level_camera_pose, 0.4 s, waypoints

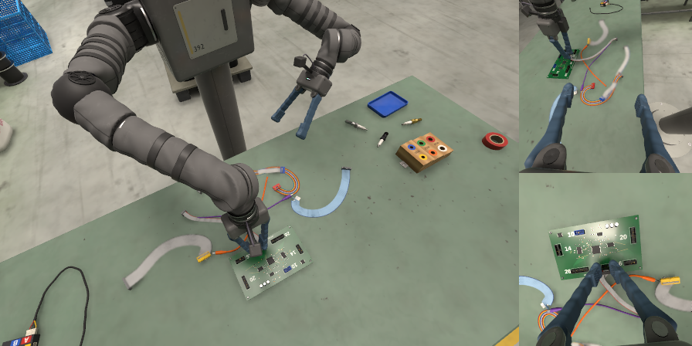R -63 645 201, 9 98 -16, -88 1 -47, 16. L 39 539 529, -55 63 -55, -48 29 82, 124. Camera 692, -7 83 56, 100 9 0
R484661300509598484412501453016 L510635382445563445452529582124

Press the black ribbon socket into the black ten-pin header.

R485663300518594472412503452010
